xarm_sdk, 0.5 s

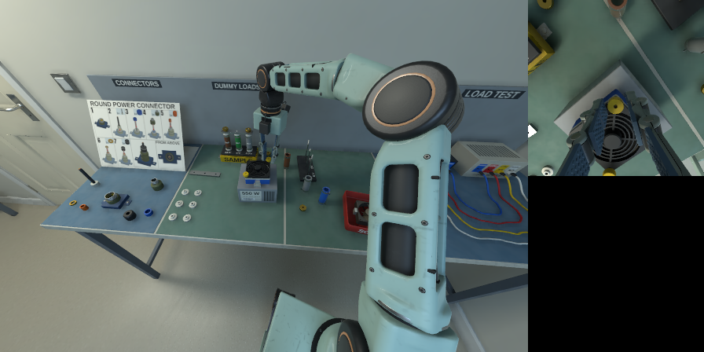R 488 351 151, -1 1 -100, -7 -100 -1, 28. Camera -6 166 590, 64 27 -72, 38 -92 0
arm.set_servo_cartesian([487.8, 351.3, 151.1, -179.5, 0.3, -3.8])
arm.set_gripper_position(171)

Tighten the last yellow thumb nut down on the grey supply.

arm.set_servo_cartesian([488.6, 350.7, 150.9, -179.4, 0.3, 9.1])
arm.set_gripper_position(67)
